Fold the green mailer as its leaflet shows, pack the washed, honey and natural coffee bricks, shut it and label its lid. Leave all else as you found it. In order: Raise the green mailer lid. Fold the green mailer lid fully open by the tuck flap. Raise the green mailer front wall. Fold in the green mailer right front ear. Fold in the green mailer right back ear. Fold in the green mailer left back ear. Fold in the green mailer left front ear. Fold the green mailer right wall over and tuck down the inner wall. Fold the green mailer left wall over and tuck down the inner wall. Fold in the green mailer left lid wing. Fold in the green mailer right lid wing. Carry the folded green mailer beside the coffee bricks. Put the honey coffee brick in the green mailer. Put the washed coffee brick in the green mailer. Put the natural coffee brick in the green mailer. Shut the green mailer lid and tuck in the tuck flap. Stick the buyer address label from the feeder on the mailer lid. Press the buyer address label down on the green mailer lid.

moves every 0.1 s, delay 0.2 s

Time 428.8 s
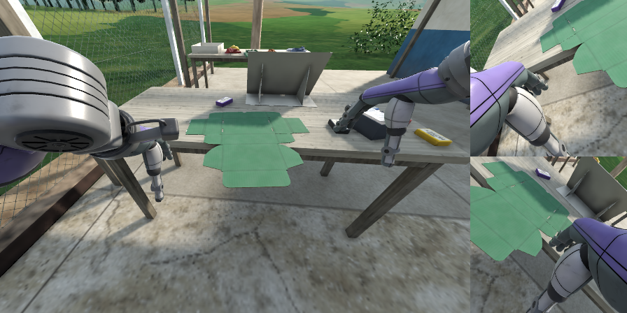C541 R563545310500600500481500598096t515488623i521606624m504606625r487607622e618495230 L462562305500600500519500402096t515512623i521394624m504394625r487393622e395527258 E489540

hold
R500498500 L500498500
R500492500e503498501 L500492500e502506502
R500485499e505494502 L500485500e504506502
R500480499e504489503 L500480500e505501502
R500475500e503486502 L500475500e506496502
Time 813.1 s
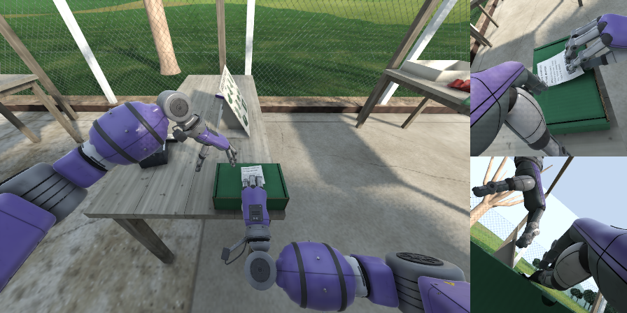C543 R511603322505542590495410543005t516538625i523558627m505558626r487561621e584590257 L487594335490599489406487468096t515512623i521395625m504394625r488394622e418559284 E500543

R498500500500503500500 L525504500
R499500500500503500500e493502503 L526503499e517498507
R499500499500503500500e494502503 L524503499
L515502500
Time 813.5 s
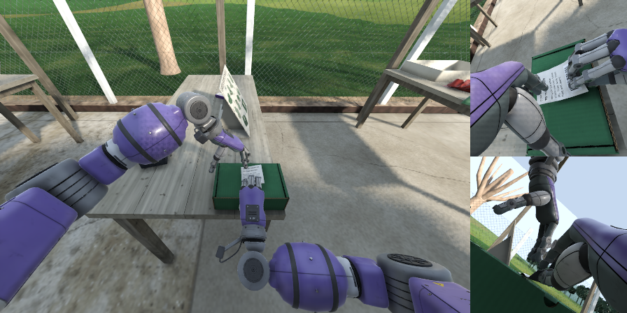C543 R511602322510542590497410543005t516538625i523558627m505558626r487561621e581592257 L497595335489599489407486467096t515512623i521395625m504394625r488394622e425560287 E500543

R499500500500501500500 L505501500
hold
R500500500
hold
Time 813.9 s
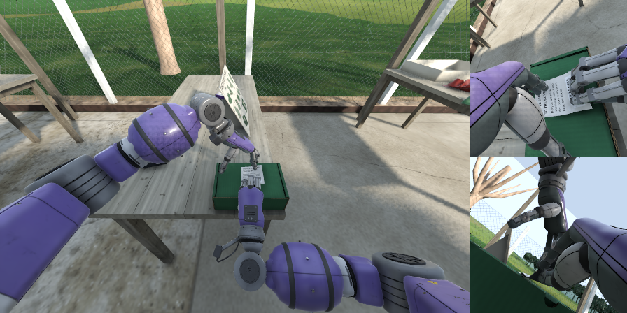C543 R511602322513542590498410543005t516538625i523558627m505558626r487561621e579592258 L504596334489599489407486467096t515512623i521395625m504394625r488394622e430559289 E500543

hold
hold
hold
hold
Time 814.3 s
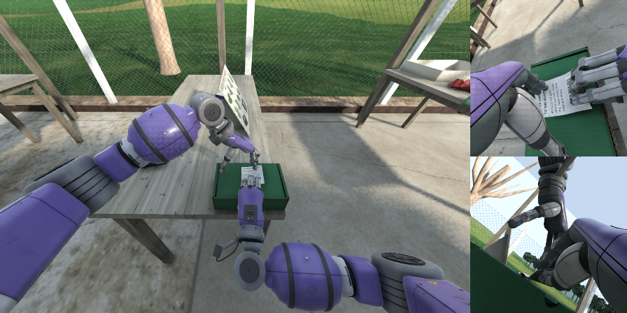C543 R511602322513542590498410543005t516538625i523558627m505558626r487561621e579592258 L504595334489599489407486467096t515512623i521395625m504394625r488394622e430559289 E500543

hold
hold
hold
hold
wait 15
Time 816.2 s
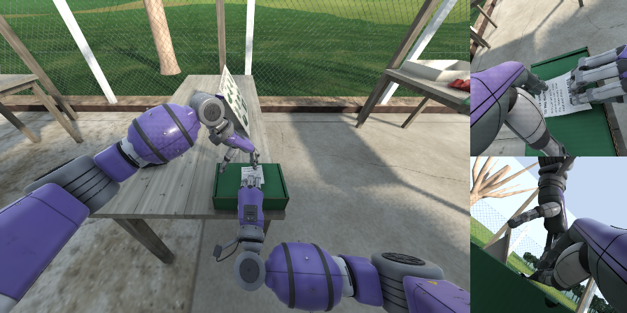C543 R511602322513542590498410543005t516538625i523558627m505558626r487561621e579592258 L504595334489599489407486467096t515512623i521395625m504394625r488394622e430559289 E500543

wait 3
R501500500500501500500
R503500499500503500500
R503500499500503500500
R503500499500503500500
R503500499500503500500
R503500498500503500500
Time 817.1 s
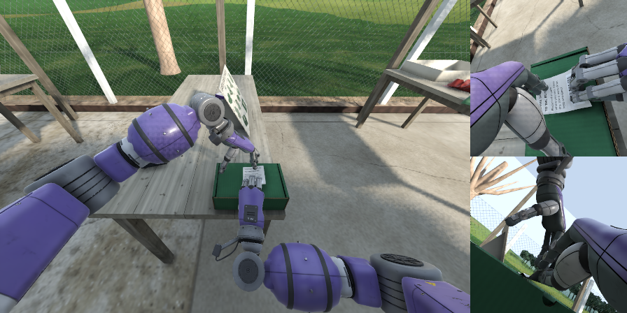C543 R512602322516542589500410543005t516538625i523558627m505558626r487561621e579593257 L504595334489599489407486467096t515512623i521395625m504394625r488394622e430559289 E500543

R502500499500502500500
hold
hold
hold
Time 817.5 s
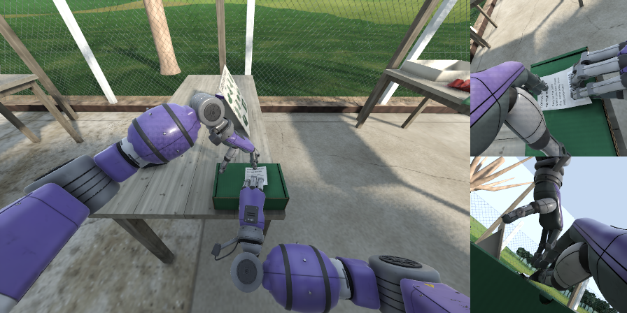C543 R513602321519542589501410543005t516538625i523558627m505558626r487561621e578594257 L504595334489599489407486467096t515512623i521395625m504394625r488394622e430559289 E500543

hold
hold
hold
hold
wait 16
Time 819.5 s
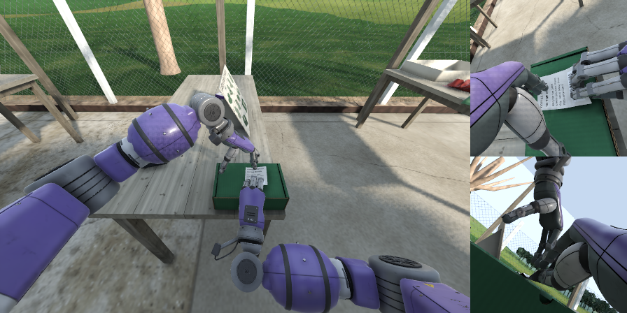C543 R513602321519542589501410543005t516538625i523558627m505558626r487561621e578594257 L504595334489599489407486467096t515512623i521395625m504394625r488394622e430559289 E500543

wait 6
R500500500500499500500 L500502500
R500500500500498500500 L500505500
R500500500500497500500 L500506500
R501500500500497500500 L500505500
R501500501500497500500 L500505500
R500500501500497500500 L500506500
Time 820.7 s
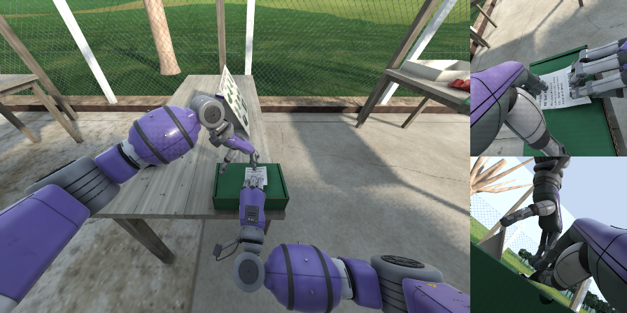C543 R513602321517542589500410543005t516538625i523558627m505558626r487561621e579593257 L504597334489599489407486467096t515512623i521395625m504394625r488394622e430560289 E500543

L500510500
L500514500
L500514500
L500511500
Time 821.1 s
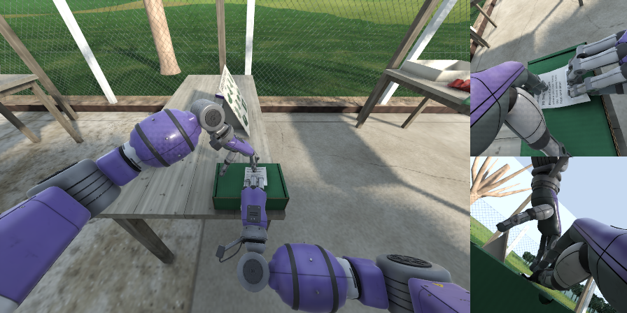C543 R513602321513542590499410543005t516538625i523558627m505558626r487561621e581592257 L504600334489599489407486467096t515512623i521395625m504394625r488394622e430561288 E500543

L500507500
hold
Rt500502500 Lm500499501
Rt501503500
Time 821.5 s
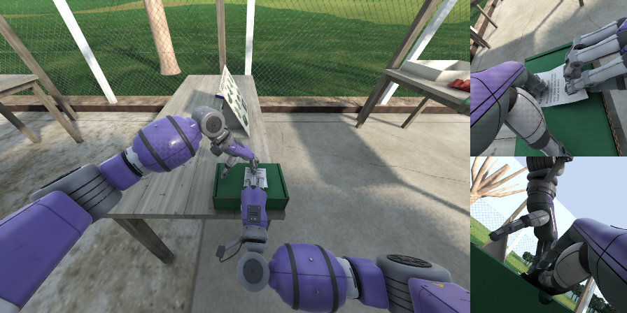C543 R513602322513542590499410543005t515538625i523558627m505558626r487561621e581592257 L504603335490599490406487467096t515512623i521395625m504395625r488394622e430564288 E500543

Rt501504500
Lm500498501
hold
Lm499498501
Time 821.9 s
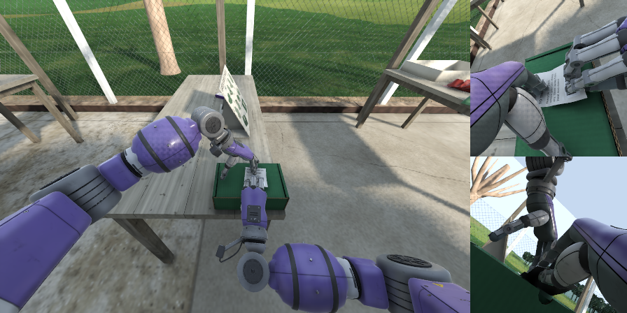C543 R513602322513542590499410543003t516540625i523558627m505558626r487561621e581592257 L504603335491599490406488467096t515512623i521395625m504395625r488394622e430564287 E500543

Lm499497501
hold
hold
hold
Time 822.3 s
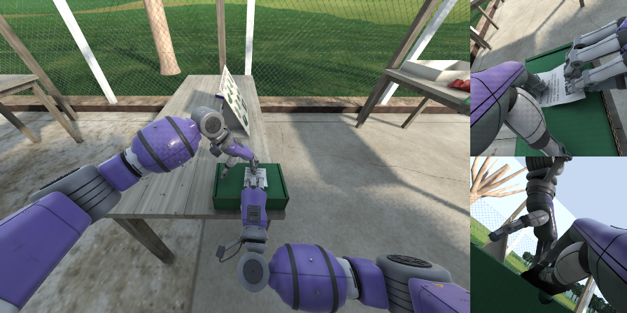C543 R513602322513542590499410543001t516541625i523558627m505558626r487561621e581592257 L504603335491599490406488467096t515512623i521395625m504395625r488394622e429564287 E500543

hold
Lm499496500
hold
hold
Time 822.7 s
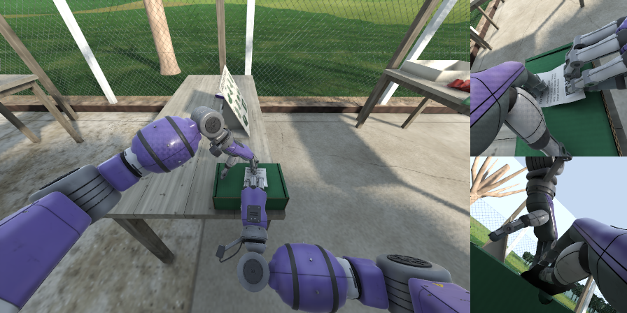C543 R513602322513542590499410543001t516541625i523558627m505558626r487561621e581592257 L504603335491599490406488467096t515512623i521395625m504395626r488394622e429564287 E500543

R500500499
R500500495 Lm499496500
R500500490 Lm499495500
R500500487t501502499
R499500484500499500500
R499499483e502501496 Lm498497500
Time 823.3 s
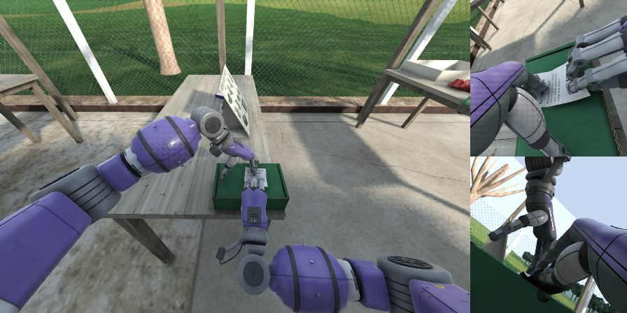C543 R513602320514542590499410543003t516540625i523558627m505558626r487561621e581592256 L504603334491599490406488468096t515512623i521395625m505395626r488394622e429564287 E500543

R499498482e501501496 Lm498500500
R500497482i500504500m500501500e501502494 Lm498502501
R500497481i499504500m499502500e501503493 Lm499503501
R500498488i499504500 Lm499504501
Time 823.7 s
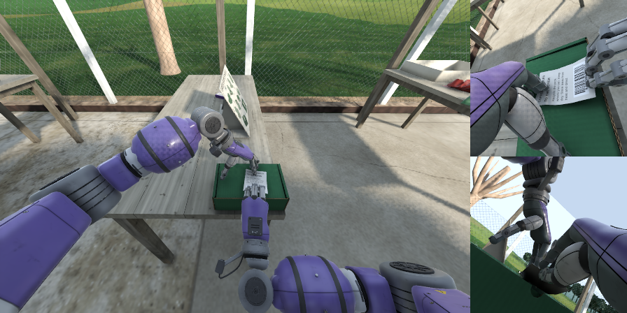C543 R513602313513542590498410543001t516542624i523558627m505559626r487561621e582593254 L504604335491599490406488467096t515512623i521395625m504389625r488394622e429564287 E500543

Ri499504500 Lm499505501
R500501501
Lm499506502
Ri500500499 Lm499507502
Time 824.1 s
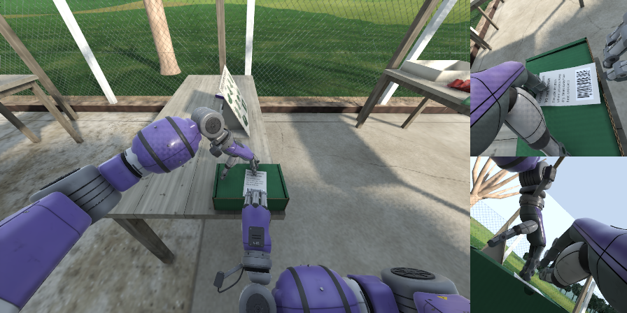C543 R513601308513542590498410543004t516542624i522562627m504560626r487561621e582594252 L504604335491599490406488468096t515512623i521395625m503390624r488394622e430564287 E500543

Ri500499499 Lm500507502
Ri500498499 Lm500508502
Ri500498499 Lm500509502
R500500500
Lm500510502
hold
Lm500511503
hold
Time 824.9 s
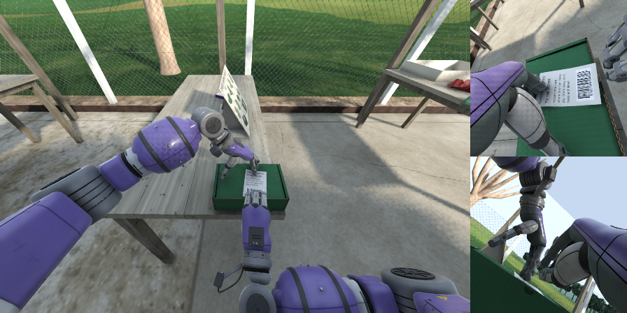C543 R513601308513542590498410543003t516542624i521561625m504560626r487561621e582594252 L504604335491599490406488468096t515512623i521395625m504392625r488394622e430564287 E500543

hold
Lm500510502
L497506499
hold
hold
hold
Lm500508501
hold
hold
hold
Lm500506501
hold
Lm500505501
hold
Lm500504502
hold
hold
Lm500504501
Lm500503501
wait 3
Lm499502501
hold
hold
Lm499501501
hold
Lm500501501
hold
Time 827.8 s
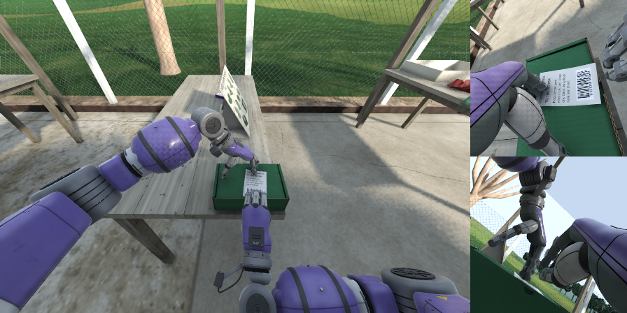C543 R513601308513542590498410543003t516542624i521561625m504560626r487561621e582594252 L504604335491599491406488467096t515512623i521395625m504395625r488394622e429564287 E500543

Lm500501501
Lm500500501
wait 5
Lm499500500
Lm499499500
hold
hold
R509504503493500502500t499490500i500501500m500501500r500501500
R518507504486501503500t499484500i500507500m500507500r500507500
R523507505483501504500t499480500i500512500m500513500r500511500
R522507505482501504500t499480500i500516500m500516500r501512500 Lm499499501
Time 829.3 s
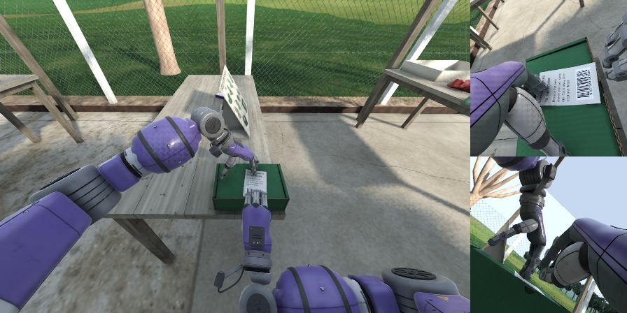C543 R514602308512545588499411546005t516541624i521561625m504561626r487561621e584594252 L504604335491599490406488467096t515512623i521395625m504394625r488394622e430564287 E500543

R521508505482500504500t500481500i500518500m500517500r501514501
R521508505483500504500t500481500i500518500m500518500r500516501e522483500
R522508505483501504500t500485500i500514500m500515500r500516500e522481501 Lm499499501
R521507505484501504500r500512499
